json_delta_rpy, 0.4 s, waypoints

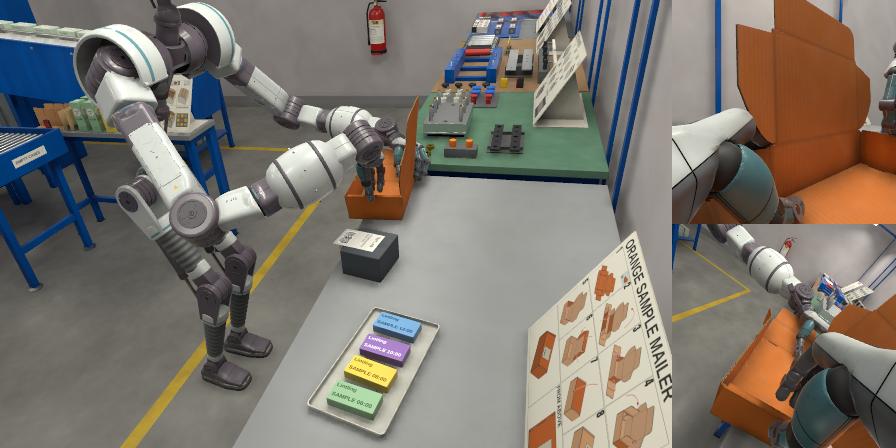R 683 -19 900, 0 10 -100, -6 99 10, 27, tips 22 34 153, 30 81 155, 6 82 154. L 739 224 833, 18 -73 -66, -84 23 -49, 35, tips 28 -32 152, 29 -89 156, 6 -86 154. Base. Camera 1089 -1250 1565, -34 79 -51, 93 34 -10

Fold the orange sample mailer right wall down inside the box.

{"right": {"position": {"x": 3.7, "y": -20.5, "z": 2.6}, "rotation": {"roll": 12.1, "pitch": 1.0, "yaw": 0.1}, "thumb": {"thumb_x": 0.2, "thumb_y": -0.1, "thumb_z": 0.0}, "index": {"index_x": 0.0, "index_y": -0.1, "index_z": 0.0}, "middle": {"middle_x": 0.0, "middle_y": 0.2, "middle_z": 0.0}}, "left": {"position": {"x": 0.6, "y": -5.3, "z": -12.7}, "rotation": {"roll": -4.8, "pitch": -2.0, "yaw": -0.6}, "grip": 0.33, "thumb": {"thumb_x": -7.3, "thumb_y": 5.2, "thumb_z": 1.3}, "index": {"index_x": 0.4, "index_y": 4.6, "index_z": -0.7}, "middle": {"middle_x": 0.0, "middle_y": 0.1, "middle_z": 0.0}}, "base": {"forward": 0.0, "left": -0.2, "turn_left": 0.0}}
